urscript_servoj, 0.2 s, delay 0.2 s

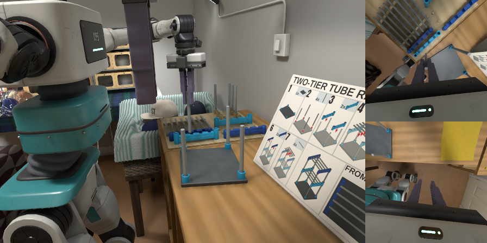R joints 143 80 -107 120 -63 115 -135, 300 -365 338, 0 0 -100, 0 -100 0, 30. L joints 98 48 -92 118 -83 91 -48, 393 184 185, 0 1 -100, 88 -47 0, 11. Torso joints 380. Base. Camera 333 -706 406, 4 95 -32, 100 -6 -6
servoj([2.4988, 1.3894, -1.8690, 2.1002, -1.0965, 2.0104, -2.3539]) # right
rq_move(196) # right
servoj([1.7158, 0.8354, -1.6062, 2.0567, -1.4550, 1.5937, -0.8439]) # left
rq_move(234) # left
set_torso([0.380])
set_base([0.000, 0.000, 0.0000])

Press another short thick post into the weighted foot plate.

servoj([2.4980, 1.3901, -1.8699, 2.1026, -1.0972, 2.0082, -2.3529]) # right
servoj([1.6885, 0.6886, -1.6375, 2.1161, -1.4897, 1.5283, -0.5603]) # left
rq_move(255) # left
set_torso([0.381])
